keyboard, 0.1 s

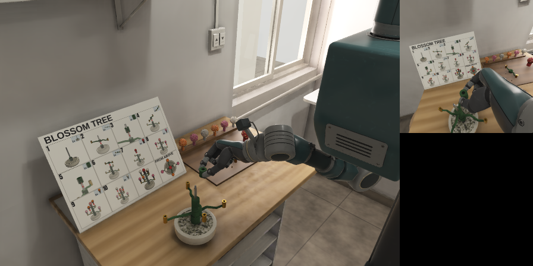R 15 502 665, -69 70 -20, -29 -1 96, 8, tips 15 30 124, 16 61 126, 7 44 66, -10 41 59, -22 40 54. Camera 703, 0 50 87, 100 -1 0

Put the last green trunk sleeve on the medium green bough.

> x8
